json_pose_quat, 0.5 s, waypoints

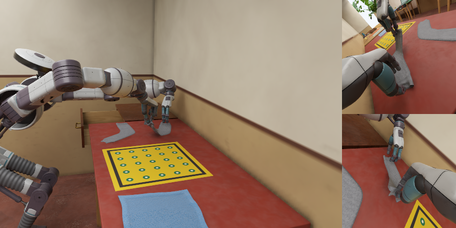R 823 -109 905, 1 0 -100, 83 55 1, 0, tips 22 49 152, 25 69 154, 9 56 78. L 960 119 846, -2 -7 -100, 22 97 -8, 56, tips 21 -20 153, 30 -96 155, 6 -96 154. Base. Camera 655 -1689 1379, 18 95 -26, 98 -18 4
{"right": {"position": [0.823, -0.109, 0.905], "rotation": [0.002, 0.474, 0.881, 0.003], "gripper": 0.000, "thumb": [0.022, 0.049, 0.152], "index": [0.025, 0.069, 0.154], "middle": [0.009, 0.056, 0.078]}, "left": {"position": [0.960, 0.119, 0.846], "rotation": [0.005, -0.112, -0.993, 0.038], "gripper": 0.056, "thumb": [0.021, -0.020, 0.153], "index": [0.030, -0.096, 0.155], "middle": [0.006, -0.096, 0.154]}, "base": [0.000, 0.000, 0.000]}

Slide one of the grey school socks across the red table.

{"right": {"thumb": [0.022, 0.057, 0.149], "index": [0.026, 0.061, 0.151]}, "left": {"position": [0.959, 0.119, 0.820], "index": [0.029, -0.096, 0.154]}}
